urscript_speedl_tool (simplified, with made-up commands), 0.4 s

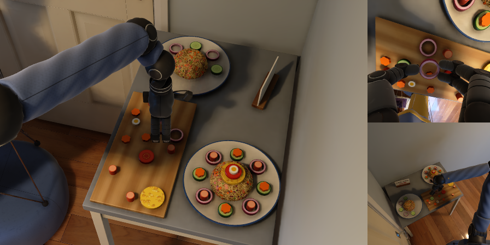R -45 1119 812, 0 100 -2, -2 -2 -100, 39, tips 0 -31 158, 15 30 160, -15 30 159. Base. Camera 1181, 1 80 60, 100 -2 0

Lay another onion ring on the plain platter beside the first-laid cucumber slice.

speedl(in_tool([0.081, -0.148, -0.010, -0.02, -0.02, 0.73]), a=5)
rq_move(215)
set_thumb([0.000, 0.000, 0.000])
set_index([0.000, 0.000, 0.000])
set_middle([0.000, 0.000, 0.000])
set_base([0.000, 0.000, 0.000])
